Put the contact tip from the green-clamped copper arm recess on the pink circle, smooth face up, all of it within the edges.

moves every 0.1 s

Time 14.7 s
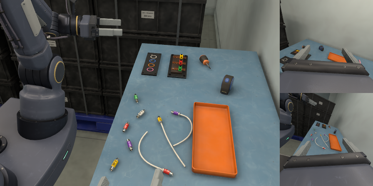C537 R495615334526515595589457483110e425552292 L484597470599508508510486401110e420535412

R499499501 L499500501500500500460
L502501506500501501460
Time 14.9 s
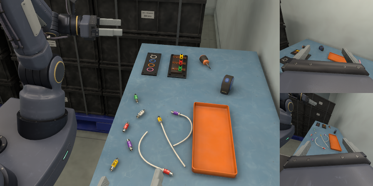C537 R495615334526515595589458483110e425552292 L484597470599509508509486401110e420535412

L508503515501501503460
L514507526501502506460
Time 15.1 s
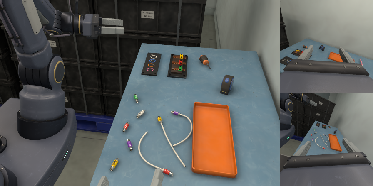C537 R495615334526515595589458483110e426551292 L487598474599511507509488401083e421534416

L518511533502504509460
L521517539502505511460
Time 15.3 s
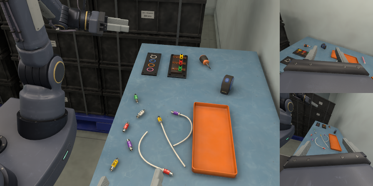C537 R495615334526515595589458483110e425551292 L490599479599516505507489401062e422532425

L522522541503505513460
L523526540503505514465
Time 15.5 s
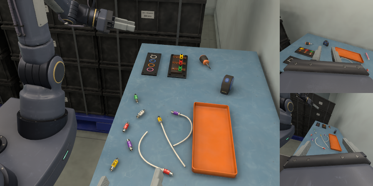C537 R495615334526515595589458483110e425551292 L496605490596527501503492400026e424532436

L523529539503506515500
L522532537503506515500
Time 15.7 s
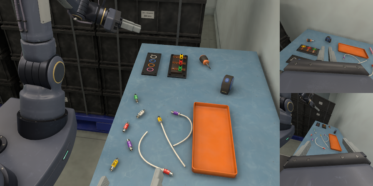C537 R495615334526516595589458483110e425551292 L501612497593537497499494400012e426533446

L522534535504506515500
L523537532504506515500
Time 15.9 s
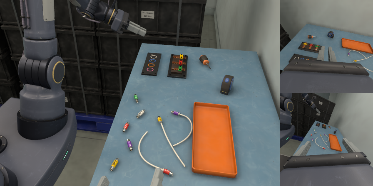C537 R495615334526516595589458483110e425551292 L505617503589545494496496400012e429535457

L522539530504506515500
L523541527503506515500
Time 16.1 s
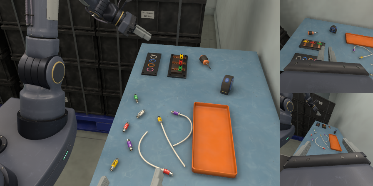C537 R495615334526516595589458483110e425551292 L511627510582556491490498400012e432538466

L523542525503505515500
L524543520503505513500e518526539
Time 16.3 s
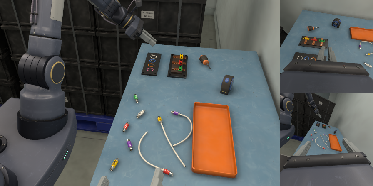C537 R495615334526516595589458483110e425551292 L516636515576565489486499401012e436543475

L524543516503504511500e520528536
L523542512502503508500
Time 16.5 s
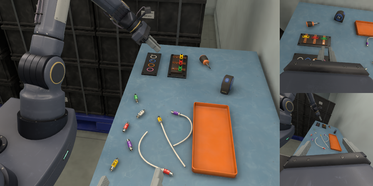C537 R495615334526516595589458483110e425552292 L522646518570570488483499401012e440549483

L522537507
L519531503
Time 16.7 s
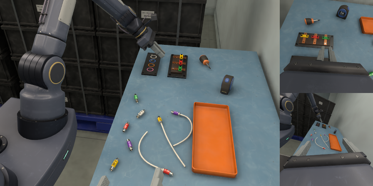C537 R495615334526516595589458483110e425551292 L526652519569571487483499402012e444555489

L515523499
L509514499
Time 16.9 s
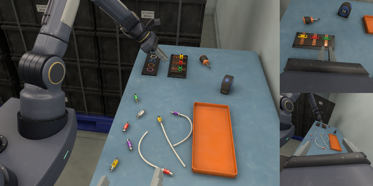C537 R495615334526516595589458483110e425551292 L529657519569571487483499402012e447559492

hold
hold
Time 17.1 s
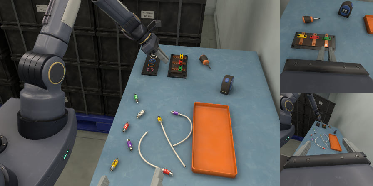C537 R495615334526516595589458483110e425551292 L530659519569571488483499401012e448560493

L499498499
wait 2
L498498499
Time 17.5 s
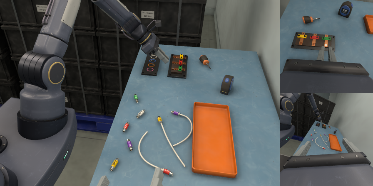C537 R495615334526516595589458483110e425551292 L530659519569571488483500401012e448560492

hold
hold
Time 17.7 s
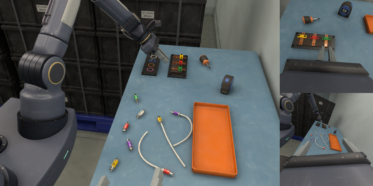C537 R495615334526516595589458483110e425551292 L530658519569571488483500401012e447560492

hold
L506501498
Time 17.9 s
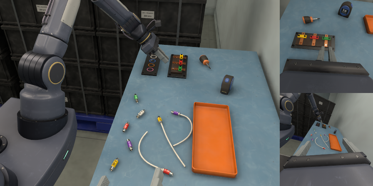C537 R495615334526516595589458483110e425551292 L530658519569571488483500401012e447560492

L513504497
L518507497
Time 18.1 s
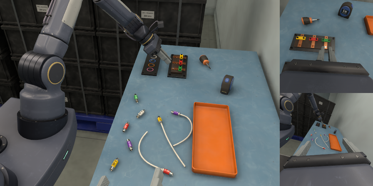C537 R495615334526516595589458483110e425551292 L534660518569571488483500401012e449561493

L517510497
L513511498501500500500
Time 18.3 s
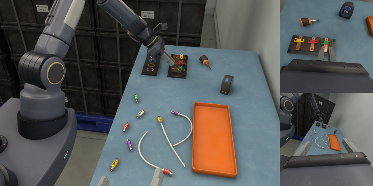C537 R495615334526516595589458483110e425551292 L537662518569572488483500402012e452563494

L508512498
L503509499
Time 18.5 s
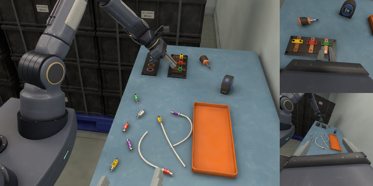C537 R495615334526516595589458483110e425551292 L539665517569572488483500402012e453565495

L501507500
L499503500
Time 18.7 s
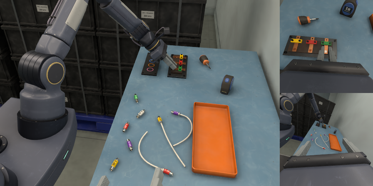C537 R495615334526516595589458483110e425551292 L539666518569572488483500402012e454567495

hold
hold
L499500499500500500496
